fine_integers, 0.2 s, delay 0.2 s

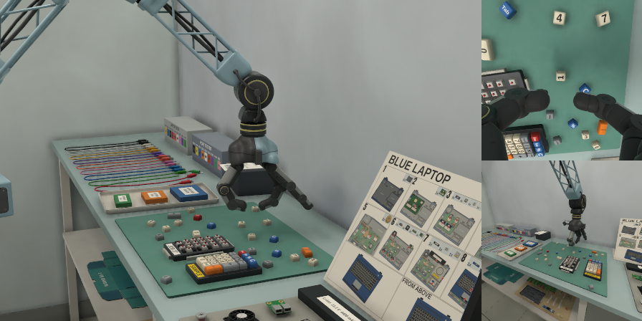R 656 -350 81, -1 0 -100, 92 -40 -1, 28, tips 0 -27 158, 30 124 157, 0 24 160, -30 124 157. Camera -206 -1581 561, 54 81 -24, 83 -56 -1
65582,-34976,8108,-26204,-17214,117,2767,0,-2665,15812,3035,12448,15709,0,2432,16018,-3034,12448,15708

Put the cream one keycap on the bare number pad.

65345,-35000,4337,-26038,-17435,120,2807,0,-2653,15825,3034,12441,15716,0,2399,16038,-3034,12441,15716
